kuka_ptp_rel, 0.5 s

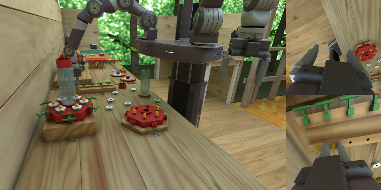R joints 33 57 35 61 0 27 81, 435 -429 46, -1 0 -100, -92 40 1, 30. L joints 53 12 19 124 1 24 -19, 237 423 267, 1 1 -100, 57 -82 0, 94. Torso joints 825. Base. Camera 819 589 405, -64 -67 -37, -73 68 4

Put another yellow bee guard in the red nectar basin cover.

R: PTP_REL {A1 0.01, A2 0.28, A3 -0.14, A4 -0.24, A5 -0.06, A6 0.22, A7 0.05}
R: GRIP(0.4)
L: PTP_REL {A1 -0.05, A2 0.00, A3 -0.01, A4 0.00, A5 -0.03, A6 0.02, A7 0.08}
